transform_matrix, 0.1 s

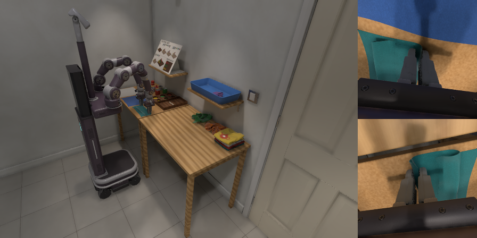R 420 -71 14, -4 4 -100, -100 1 4, 11. L 421 124 14, -5 -4 -100, 100 -1 -5, 10. Base. Camera -309 -1673 951, 48 72 -50, 83 -55 2
right matrix: -0.007 -0.999 -0.035 0.420 -0.999 0.005 0.037 -0.071 -0.037 0.035 -0.999 0.014; gripper: 0.011
left matrix: 0.011 0.999 -0.053 0.421 0.999 -0.013 -0.036 0.124 -0.037 -0.053 -0.998 0.014; gripper: 0.010
base: 0.000 0.000 0.000

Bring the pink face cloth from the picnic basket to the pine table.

right matrix: -0.006 -1.000 -0.024 0.423 -0.999 0.005 0.038 -0.071 -0.038 0.025 -0.999 0.011; gripper: 0.006
left matrix: 0.010 0.999 -0.044 0.426 0.999 -0.012 -0.038 0.124 -0.038 -0.043 -0.998 0.012; gripper: 0.006
